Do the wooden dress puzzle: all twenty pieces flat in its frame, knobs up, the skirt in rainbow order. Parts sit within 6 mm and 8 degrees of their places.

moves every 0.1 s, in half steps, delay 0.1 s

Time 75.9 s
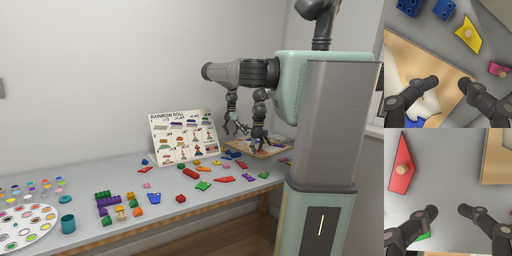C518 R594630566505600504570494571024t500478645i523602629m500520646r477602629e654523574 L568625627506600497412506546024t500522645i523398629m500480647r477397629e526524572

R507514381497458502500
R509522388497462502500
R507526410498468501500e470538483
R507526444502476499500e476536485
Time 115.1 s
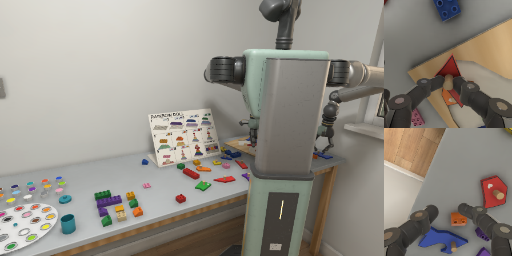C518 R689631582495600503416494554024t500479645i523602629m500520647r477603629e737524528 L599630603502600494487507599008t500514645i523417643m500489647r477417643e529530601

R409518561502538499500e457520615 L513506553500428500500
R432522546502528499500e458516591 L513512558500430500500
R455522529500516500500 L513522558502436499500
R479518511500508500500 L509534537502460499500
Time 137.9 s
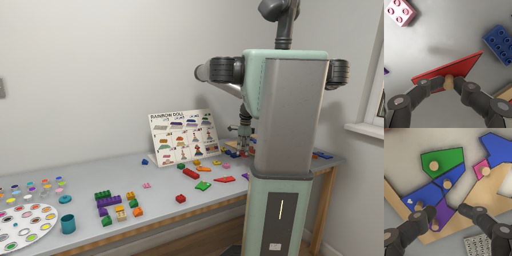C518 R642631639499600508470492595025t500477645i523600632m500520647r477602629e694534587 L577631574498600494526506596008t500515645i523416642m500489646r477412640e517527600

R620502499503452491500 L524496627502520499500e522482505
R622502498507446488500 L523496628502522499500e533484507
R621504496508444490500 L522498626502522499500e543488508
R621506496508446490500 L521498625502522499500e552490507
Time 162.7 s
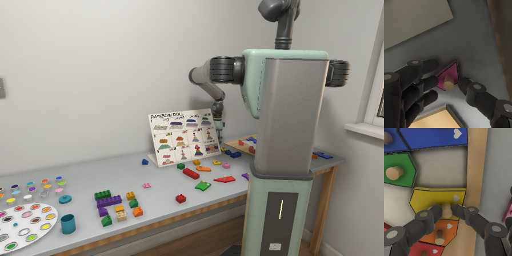C518 R627642614505600495564493424008t500485644i523582643m500510646r477582643e677523596 L547646643500600494497506600024t500522645i523480646m500480646r477480646e509532597

R500504496
R500502496
R500502496e502510499
Re502512499
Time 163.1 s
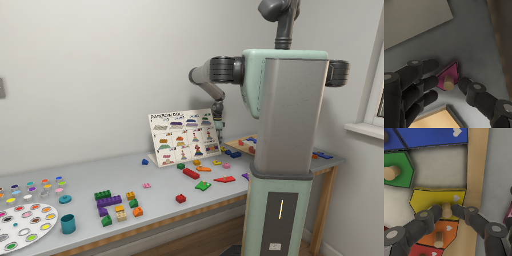C518 R627643613505600495564493424008t500485644i523582643m500510646r477582643e677524596 L547646643500600494497506600024t500522645i523480646m500480646r477480646e509532597

hold
hold
hold
hold
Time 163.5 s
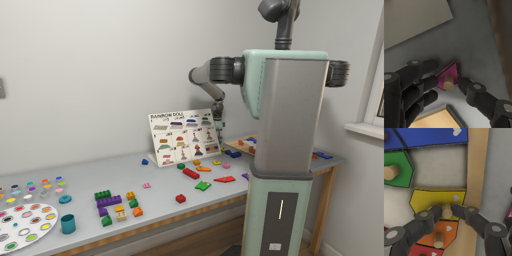C518 R627643613505600495564493424008t500485644i523582643m500510646r477582643e677525596 L547646643500600494497506600024t500522645i523480646m500480646r477480646e508533597

hold
hold
R502500499
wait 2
Rt500504499m500495499 Lt500498500i500501500m500501500r500501500
Rt500501500m500498500 Lt500495500i500504500m500504500r500504500
Rt500499500m500501500
Lt500495500i500504500m500504500r500504500
R501500497t500499500 Lt500495500i500504500m500504500r500504500
Rt500499500m500501500 Lt500495500i500504500m500504500r500504500
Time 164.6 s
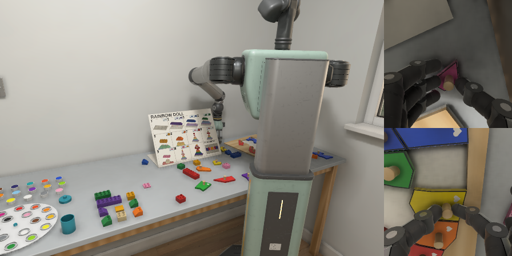C518 R627643613505600495564493424010t500484645i523582643m500512647r477582643e677525596 L547646643500600494497506600016t500517645i523484646m500484646r477484646e508533597

Rt500497500m500503500 Lt500495500i500504500m500504500r500504500
Rt500493500i500507496m500508500r500507496 Lt500495500i500504500m500505500r500504500
Rt500491500i500511494r500511494 Lt500501500i500504500m500499500r500504500
Rt500491500i500512493r500512493 Li500504500m500500499r500505500
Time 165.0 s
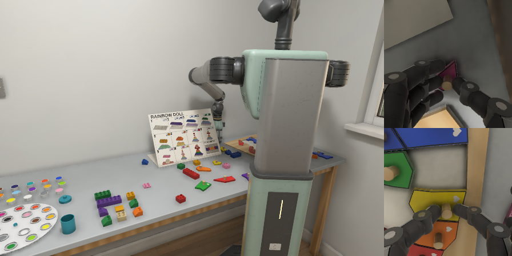C518 R627644613505600495564493424016t500481644i523583642m500515647r477583642e677525596 L547646643500600494497506600009t500513645i523488646m500487647r477489646e508533597

Ri500513491r500510493 Li500504500m500500499r500505500
Rt500495501r500509493 Li500504500r500505500
Ri500507494r500508494 Li500504500
Ri500504497r500505496 Lt500495499i500500499m500502500r500500499
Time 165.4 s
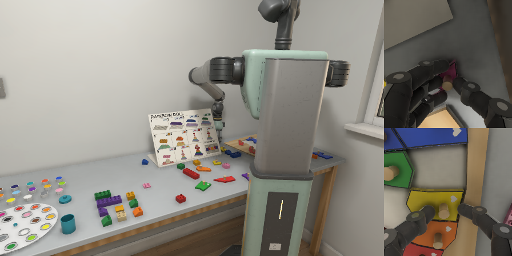C518 R627643613505600495564493424028t500474644i523598633m500520647r477597634e677525596 L547646643500600494497506600011t500515645i523493646m500486647r477494647e508533597

Rt500499501i500503498r500503498 Lt500493498i500501499m500503499r500501499
hold
Lt500496499m500504499
Rt500500501 Lm500505499
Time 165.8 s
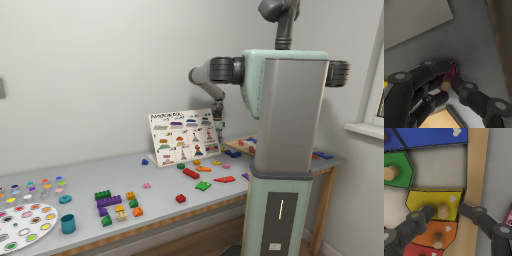C518 R627643613505600495564493424028t500474645i523603629m500520647r477603629e678525596 L547646643500600494497506600009t500512645i523494646m500486647r477495646e508533597

R501498497t500501500 L501494497
R501480497 L501478497m500506498
R502460499t500501500 L502458499t500496498
R506442498502502499500t500503500 L511438498r500501500e498462504
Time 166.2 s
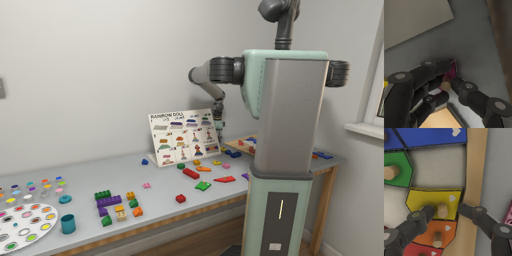C518 R627642613505600495564493424028t500474645i523603629m500520647r477603629e678524595 L547644643500600494497506600009t500512645i523495645m500486647r477496646e508532597

R515438497500510500500t500503500 L527426497498498501500i500501500e510456505
R543458496500532500500t500503500 L561440492498492501500e535474513
R571484495500554500500 L598466487498484501500e559498514
R579498497500566500500 L616490485500468500500e573514517
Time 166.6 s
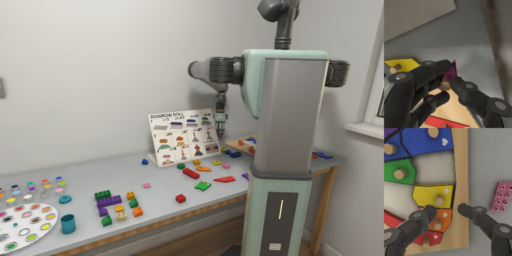C518 R631631613505600495556493417025t500477645i523603629m500520647r477603629e685517593 L553631642500600494495506600008t500512644i523495645m500486647r477497646e509524598

R575500499500570500500 L618500484500452500500
R565500498500570500500 L602502482500440500500
R560500497500572500500 L586502483500432500500
R554500496500570500500 L577498486502430499500e552518503
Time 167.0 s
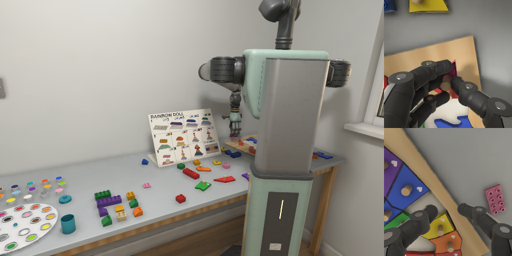C518 R648631613502600493508493401024t500478645i523603629m500520647r477603629e700519585 L578630639502600494463506593008t500512644i523495645m500486647r477497646e523528601

R554500496500570500500 L576496489502430499500e553508501
R553500497500570500500 L576496489501430497500e552512500
R553500497500572500500 L575500487499430498500
R551500498502572499500 L565516489499436498500
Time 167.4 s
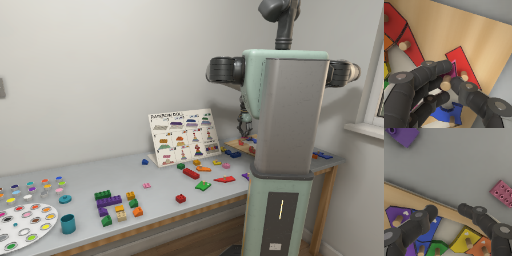C518 R660631613497600493456493410024t500478645i523603629m500520647r477603629e710521577 L595630637505600496422506562008t500512644i523495645m500486647r477497646e534531601

R550502496501572497500 L551534491500448500500
R548500498500572500500 L526544495501470502500
R548500498500570500500e528502466 L506542498
R550500496502570499500 L496528498502498499500
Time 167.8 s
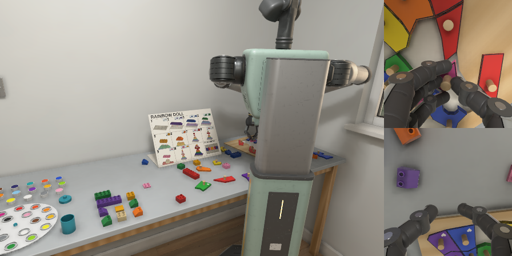C518 R672632612495600496416493446024t500478645i523603629m500520647r477603629e719523568 L606636635506600498404506529008t500512644i523495645m500486647r477497646e544538599

R551498498502572499500 L496514498
R553500497500572500500 L496504498
R554500496500570500500 L498500497
R557502497500570500500
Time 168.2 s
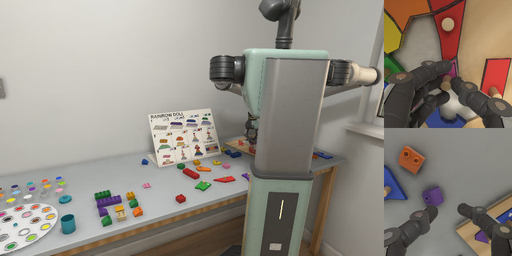C518 R683632612493600500400493497024t500478645i523603629m500520647r477603629e725524559 L606641636506600499404506528008t500512644i523495645m500486647r477497646e545540598

R560502497499570498500
R566506496499570498500
R569510496502568499500e515500471
R557516497502554499500 Lt500497499m500507497
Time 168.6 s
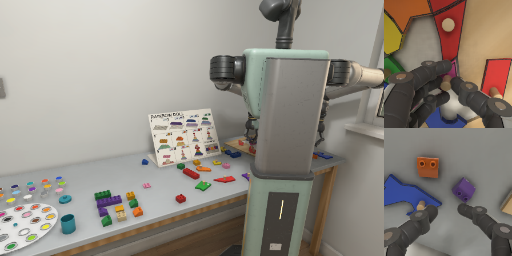C518 R697633612494600502413494548024t500478645i523603629m500520647r477603629e729525551 L606641635506600499404506528008t500512644i523495645m500486647r477497646e545540598

R544516498502540499500
R525514498499524498500
R509510499500510500500
hold
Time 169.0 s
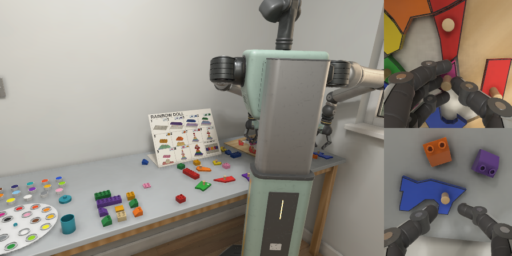C518 R707637612496600504432494573024t500478645i523603629m500520647r477603629e731526548 L606641635506600499404506528008t500512645i523495645m500487647r477497646e544541598

hold
hold
hold
R496498498
R494496499
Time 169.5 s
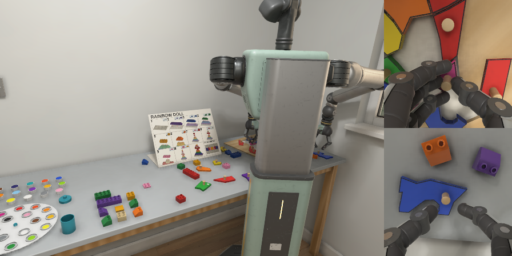C518 R708638612495600505433493574024t500478645i523603629m500520647r477603629e731526548 L606641635506600499404506528008t500512645i523495645m500487647r477497646e544541598

hold
hold
hold
R498502497 L497500499
R500508496 L496502500500502500500
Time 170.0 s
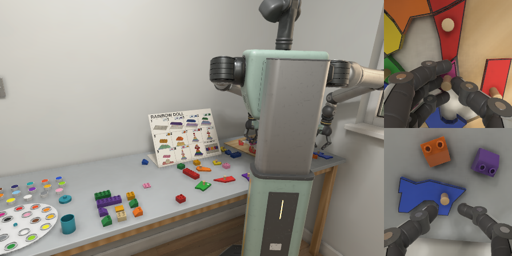C518 R707638612495600505433493574024t500478645i523603629m500520647r477603629e731526548 L606641635506600499404506528008t500512645i523495645m500487647r477497646e544541598

R500514496 L494506499
R498518497 L498508497
R498520497 L498508497
R498518497 L498506497
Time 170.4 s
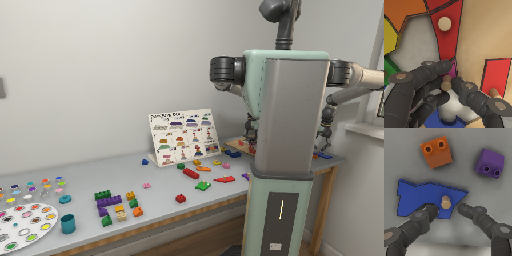C518 R707641611495600505433493574024t500478645i523603629m500520647r477603629e730528549 L606642636506600498404506529008t500512645i523495645m500487647r477497646e545541598

R497514499 L497504495
R496510498 L496502493500498500500
R498506497 L496502493
hold
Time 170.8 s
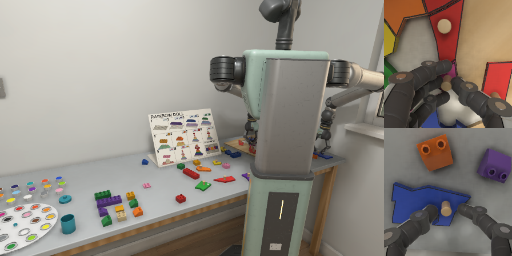C518 R707645611495600505433493574024t500478645i523603629m500520647r477603629e729529550 L605644635506600498404506528008t500512645i523495645m500487647r477497646e545542598

L498500497
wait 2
Rt500502500m500498500 Lt500497499m500505499
Rt500506500m500495500 Lt500499500m500502500
Rm500495500 Lt500501500m500499500
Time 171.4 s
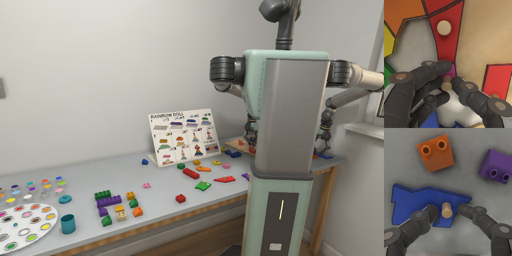C518 R707645611495600505433493574022t500479645i523603629m500519647r477603629e729529550 L605644635506600498404506528008t500512645i523495645m500487647r477497646e545542598

Rt500506500m500495500 Li500499500r500499500
Rt500506500m500494500 Lt500501500i500498500r500498500
Rt500506500m500495500 Lt500501500m500499500
Rt500506500m500494500 Lt500504500i500496500m500497500r500496500
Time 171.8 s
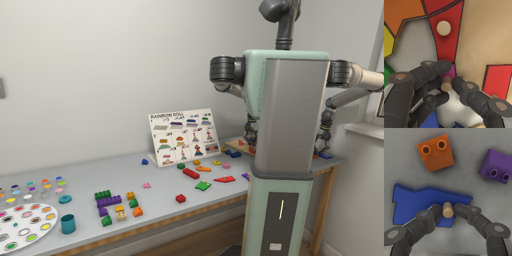C518 R707645611495600505433493574010t500485645i523603629m500513647r477603629e729529550 L605644635506600498404506528011t500513645i523494645m500485647r477496646e545542598

Rt500503499m500495498 Lt500507500i500490501m500493500r500491501
Rt500505497i500497503m500490495r500497503 Lt500508500i500488501m500492500r500486501
Ri500493506r500494505 Lt500505500i500490501m500495500
Rt500507497i500492506m500489496r500492506 Lt500503500m500499500
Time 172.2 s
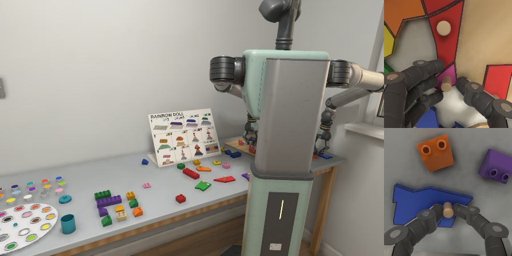C518 R707645611495600505433493574007t500487645i523601630m500512647r477601631e729529550 L605644635506600498404506528024t500520645i523485646m500479647r477485646e545542598

Ri500493506r500494505 Li500497500m500501500
R499494498i500494505r500494505 L498494497m500502500r500498500
R499482498i500493504r500493505 L496480498
R497466499i500497502r500497502 L496464498
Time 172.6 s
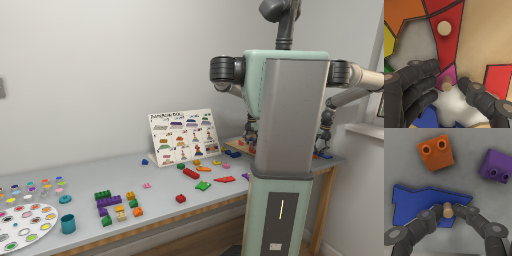C518 R707645611495600505433493574007t500487645i523593637m500512647r477593637e729529550 L605643635506600498404506528025t500521645i523481646m500479647r477480647e544542598

R496446500 L496448493
R495432508r500499501 L492442484
R490442528499500498500 L477454457e452476507
R482462550 L463474431e434480504
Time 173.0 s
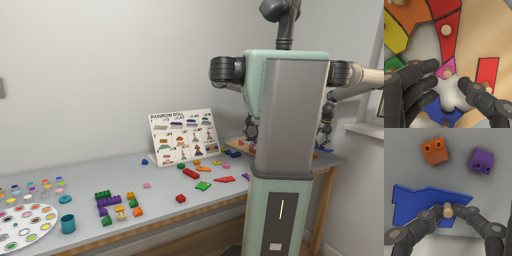C518 R707633613495600505433493574007t500487645i523587641m500512647r477591639e731526547 L604633633506600499404506528024t500522645i523480646m500480647r477480647e540537600

R480478551r500501499 L452486417e428478503
R486490537 L451492413e432488498
R493496519 L464492428
R495496508 L478492450
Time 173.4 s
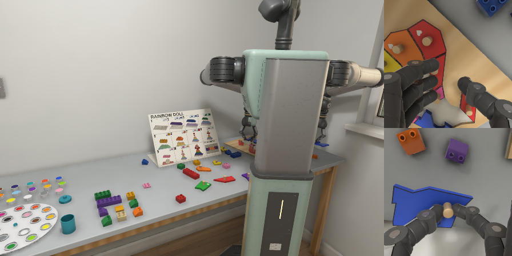C518 R704630623496600504433494574007t500487645i523587641m500512647r477588641e727525555 L594630616506600499404506528024t500522645i523480646m500480647r477480647e524533600

L486496471
R500498500 L493498485e498490501
Le504488502
hold
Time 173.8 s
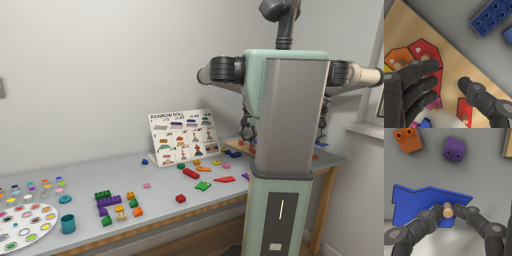C518 R704629623496600504433494574007t500487645i523587641m500512647r477587641e726525556 L592629611506600499404506528024t500522645i523480646m500480647r477480647e520533600

hold
hold
hold
B498500506
B496500516
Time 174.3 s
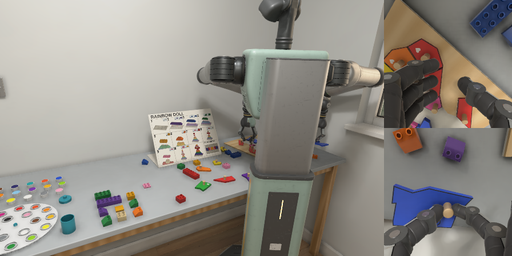C518 R704629623496600504433494574007t500487645i523587641m500512647r477587641e726525556 L592629611506600498404506528024t500522645i523480646m500480647r477480647e520532600

B493499528
L495498496 B490498538
B487498549
B485498557
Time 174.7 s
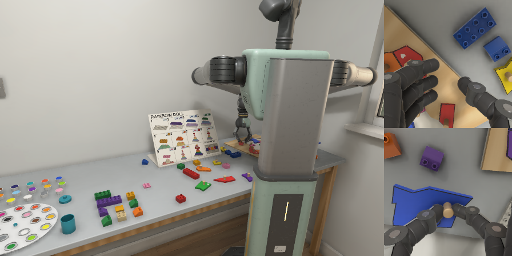C518 R691630630495600504426494567007t500487645i523587641m500512647r477587641e722525564 L582630607506600499402506519024t500522645i523480646m500480647r477480647e512532591

B483497565
B481497570
B480497575
B480496577
